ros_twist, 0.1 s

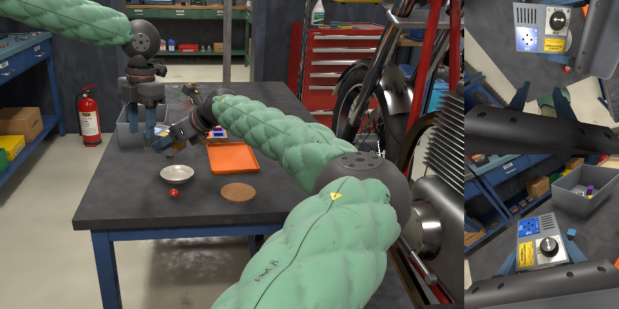R 698 539 99, -32 75 -58, 92 39 -1, 70. L 609 500 161, -8 -2 -100, 24 -97 0, 46. Camera 217 -294 506, 59 69 -43, 77 -64 2

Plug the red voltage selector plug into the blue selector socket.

right_twist: {linear: {x: 0.197, y: -0.002, z: 0.024}, angular: {x: 0.00, y: 0.00, z: 0.00}}
right_gripper: {position: 0.060}
left_twist: {linear: {x: 0.082, y: -0.148, z: -0.179}, angular: {x: -0.03, y: 0.05, z: 0.24}}
left_gripper: {position: 0.046}
